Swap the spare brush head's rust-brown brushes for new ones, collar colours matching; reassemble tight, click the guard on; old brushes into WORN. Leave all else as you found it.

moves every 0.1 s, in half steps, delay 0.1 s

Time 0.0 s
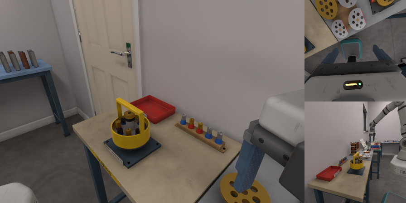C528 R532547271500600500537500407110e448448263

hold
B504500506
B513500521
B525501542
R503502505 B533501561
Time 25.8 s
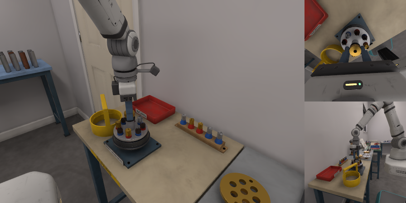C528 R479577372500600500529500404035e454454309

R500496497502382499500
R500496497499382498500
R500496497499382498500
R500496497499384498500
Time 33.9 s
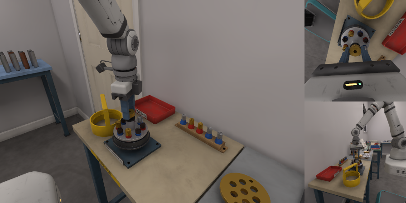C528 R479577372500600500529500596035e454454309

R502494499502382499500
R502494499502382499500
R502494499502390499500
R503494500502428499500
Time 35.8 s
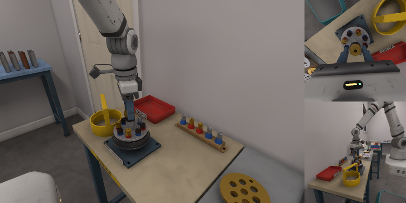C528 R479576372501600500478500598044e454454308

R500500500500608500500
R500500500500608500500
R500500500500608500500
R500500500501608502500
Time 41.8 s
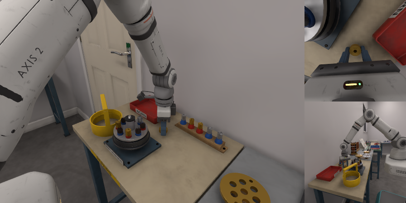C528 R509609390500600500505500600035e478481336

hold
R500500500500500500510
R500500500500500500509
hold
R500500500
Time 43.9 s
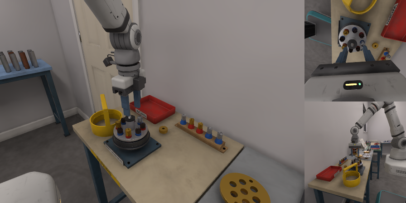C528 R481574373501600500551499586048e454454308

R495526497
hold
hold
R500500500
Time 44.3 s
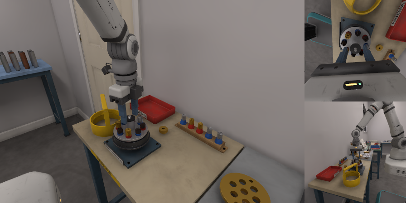C528 R479580371500600500552500585048e455455311

hold
R500500500501500502483
hold
hold
hold
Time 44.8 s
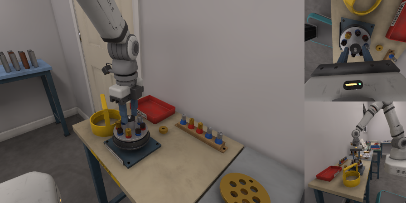C528 R479580371500600500552500585037e455455310

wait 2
R500496500500500500497
R500482500
R500466500
R507456499
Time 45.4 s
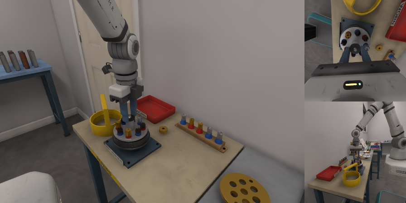C528 R479579372500600500552500585034e455455310

R517458499500504500500
R543482495500508500500
R566508495500514500500
R586538494500518500500
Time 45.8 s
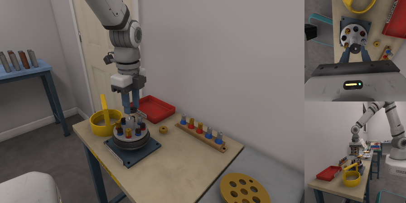C528 R483571371500600500555500584034e455453306

R593556493499522498500
R592570491499524498500
R585578492500524500500
R577586493500520500500
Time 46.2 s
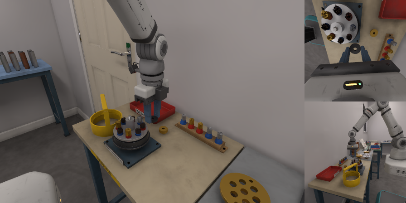C528 R501582370500600500566500575034e465459313

R570590494502516499500
R556590495500510497500
R540586495500506497500
R522566498
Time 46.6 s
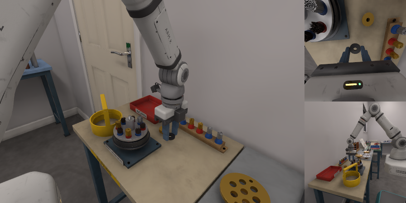C528 R514597369500600500574500567034e479469321

R510544499500502500500
R503518500
R500506500
hold
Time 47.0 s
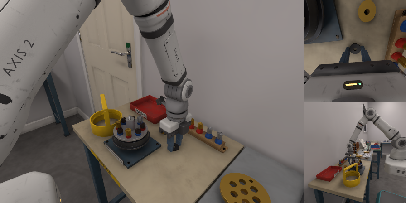C528 R518610368500600500575500566033e484475326

hold
R500500500500500500515
hold
hold
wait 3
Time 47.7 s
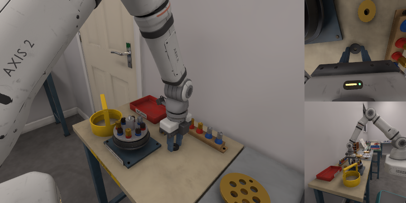C528 R518610368500600500575500566038e484475326

hold
hold
R497490500
R497472500
R490448501500502500491
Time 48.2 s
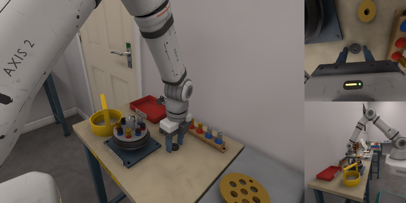C528 R518609368500600500575500566048e484475325

R481424503500508500500
R466410503500514500500
R453406503500522500500
R441412505500530500500
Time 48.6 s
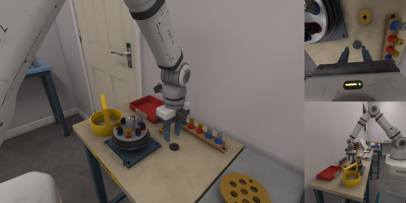C528 R514596369500600500579500562039e477467320

R434416505500540500500
R427422506500546500500
R420428507501554502500
R415444508500556503500
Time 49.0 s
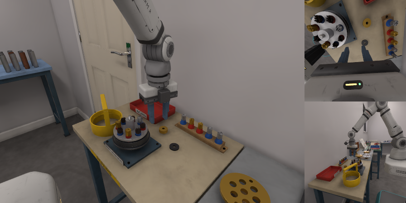C528 R502578370501600500592499540039e464457311

R415464508500554503500
R425492507498544501500
R440520506500532500500
R460546505500518500500
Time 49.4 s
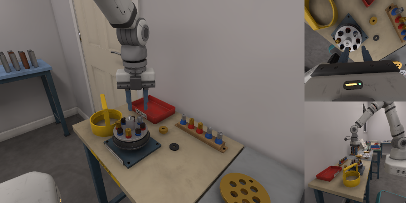C528 R485571371500600500600500504039e455453306

R478562502501508502500
R490560501
R497548500
R498528501500500500500
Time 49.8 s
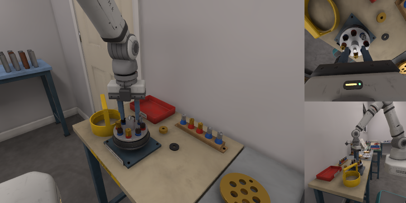C528 R479581372500600500600500496039e455455311

R500512500
hold
hold
hold
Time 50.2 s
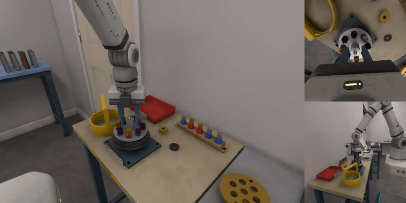C528 R479585372500600500600500496039e456457314

R500500500500500500481
hold
hold
hold
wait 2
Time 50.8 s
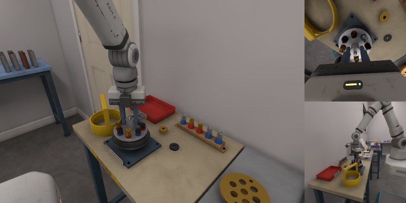C528 R479585372500600500600500496030e456457314

R500496500
R500482500
R500462500
R500448500
R500442500
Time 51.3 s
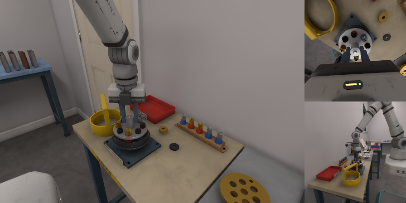C528 R479582372500600500600500496030e455456312

R500440500
R500438497
R504434492
R511432485
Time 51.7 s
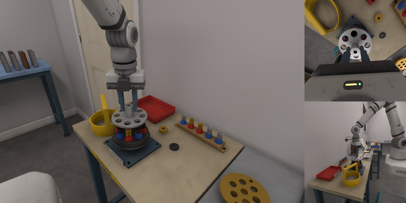C528 R479572372500600500600500496030e452452305

R526446468
R542470450
R555502431
R561528423
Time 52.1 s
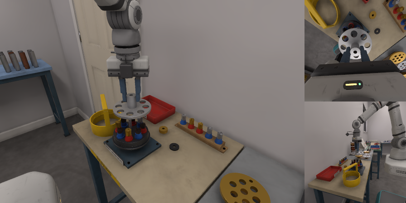C528 R484560366500600500600500496030e451449296

R561552423
R558566429
R551580437
R543590446
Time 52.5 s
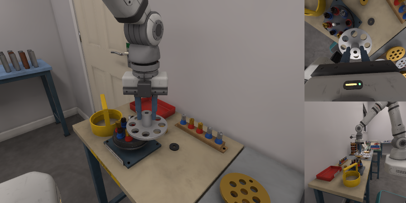C528 R495567353500600500600500496030e455449293

R534600456
R526604468
R516596482
R508584491
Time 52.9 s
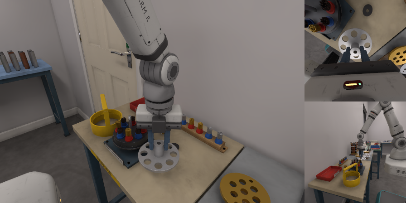C528 R503585342500600500600500496030e467454301

R502560496
R499540498
R500518500
hold
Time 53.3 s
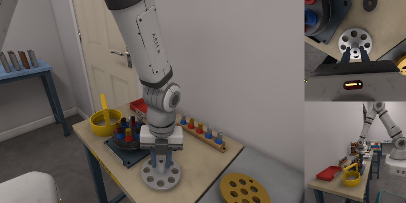C528 R504602340500600500600500496030e475460309

hold
R500498500
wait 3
R500500500500500500513
hold
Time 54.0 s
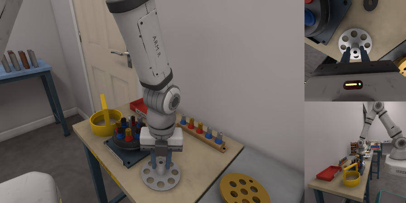C528 R504602340500600500600500496030e475461309

hold
hold
R500498500
R500484500
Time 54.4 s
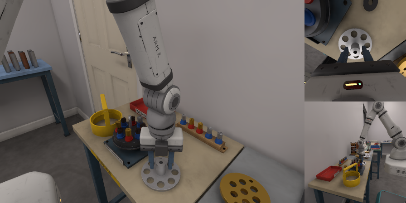C528 R504602340500600500600500496043e476461309

R498464501
R494436502
R488416507500496500489
R470412520500488500500
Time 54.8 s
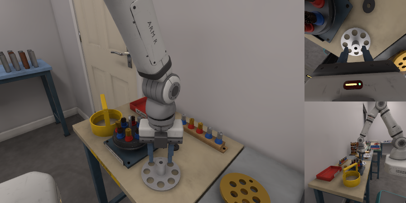C528 R504594341500600500600500496043e471457305

R450418537500476500500
R430434550498462501500
R419448559498452501500
R412464563500446500500
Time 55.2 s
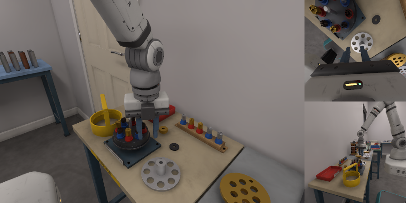C528 R493578349500600500599500516032e459451297

R410476564500444500500
R416490559501450502500
R428502552501462502500
R454520536501478502500
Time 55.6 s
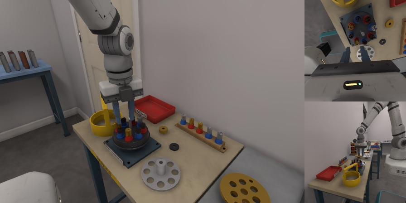C528 R476574361500600500587500549032e451450299

R476536518500490500500
R494558505
R498572501
R500568500
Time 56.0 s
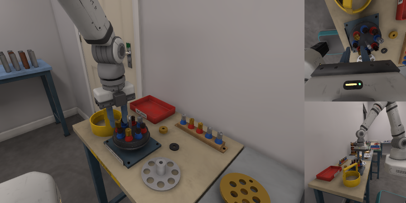C528 R471582364501600500583500555032e451452306

R500552500
R500528500
hold
hold
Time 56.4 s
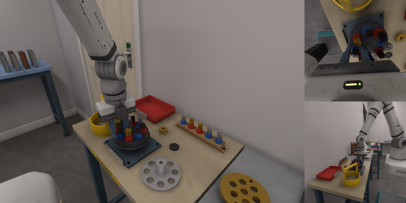C528 R471592365500600500583500555032e454456314

hold
R502500499500500500482
hold
hold
hold
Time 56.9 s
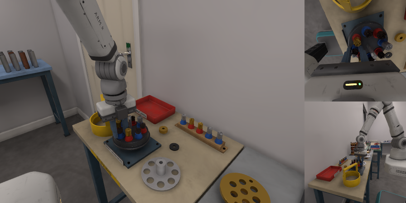C528 R471591364500600500583500555021e454456314

hold
hold
R500492500500500500493
R500474500500500500504
R498448501
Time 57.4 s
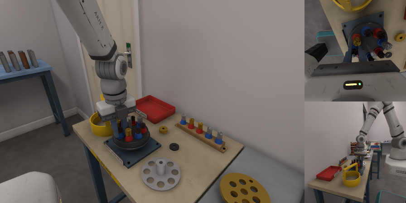C528 R471591364500600500583500555019e454456314

R500422503
R502410512
R506418529
R509438555
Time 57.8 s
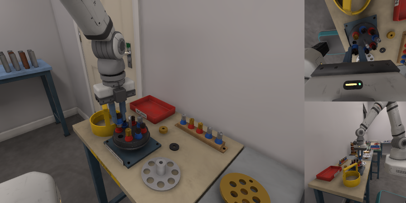C528 R472575366501600500583499555019e450452304

R514462582498502501500
R518482600
R520502608501504502500
R520518608503504500500
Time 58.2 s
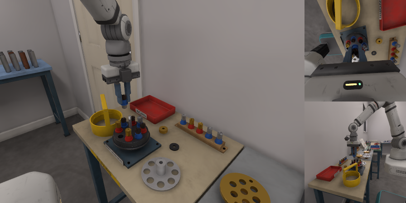C528 R474568380500600499584500555019e451454309

R519528607502504499500
R519536604500504500500
R518542602500504500500
R518548600503504500500
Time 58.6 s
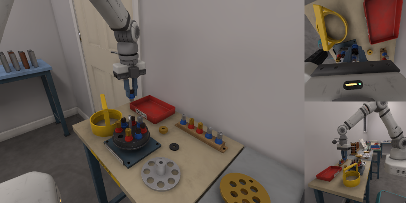C528 R478574404500600499586501552019e456464327

R518554597503504500500
R517560592502504499500
R517566590
R512570581502502499500
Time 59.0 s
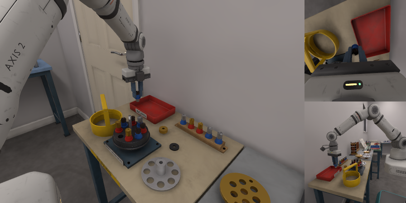C528 R482586424500600499587500550019e460480343

R511574566
R508568548
R505554527
R502534512
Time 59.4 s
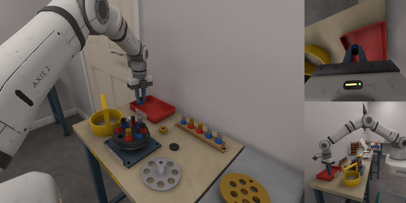C528 R484600436500600499587500549019e462498355

hold
R500504500
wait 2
R502498499500500500512
hold
